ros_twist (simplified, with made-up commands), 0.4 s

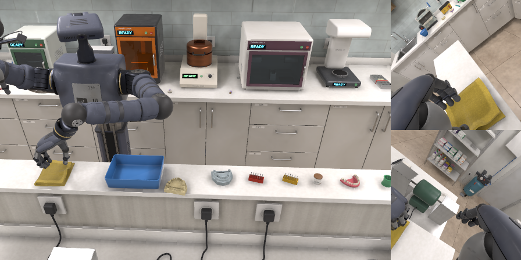R 511 -123 535, 0 0 -100, 100 0 0, 96, tips 15 -12 123, 21 106 124, 4 106 125, -13 107 122, -28 104 102. L 548 29 323, 0 -1 -100, 0 100 -1, 40, tips 15 -19 124, 21 -74 125, 4 -75 126, -13 -74 122, -27 -77 109. Camera 1392 542 1026, -83 -4 -55, -5 100 0

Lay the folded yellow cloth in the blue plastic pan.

right_twist: {linear: {x: 0.000, y: 0.000, z: 0.000}, angular: {x: 0.00, y: 0.00, z: 0.00}}
right_gripper: {position: 0.096}
right_thumb: {thumb_x: 0.000, thumb_y: 0.000, thumb_z: 0.000}
right_index: {index_x: 0.000, index_y: 0.000, index_z: 0.000}
right_middle: {middle_x: 0.000, middle_y: 0.000, middle_z: 0.000}
right_ring: {ring_x: 0.000, ring_y: 0.000, ring_z: 0.000}
right_little: {little_x: 0.000, little_y: 0.000, little_z: 0.000}
left_twist: {linear: {x: 0.012, y: -0.097, z: 0.004}, angular: {x: 0.02, y: 0.00, z: 0.14}}
left_gripper: {position: 0.040}
left_thumb: {thumb_x: 0.000, thumb_y: 0.000, thumb_z: 0.000}
left_index: {index_x: 0.000, index_y: 0.000, index_z: 0.000}
left_middle: {middle_x: 0.000, middle_y: 0.000, middle_z: 0.000}
left_ring: {ring_x: 0.000, ring_y: 0.000, ring_z: 0.000}
left_little: {little_x: 0.000, little_y: 0.000, little_z: 0.000}
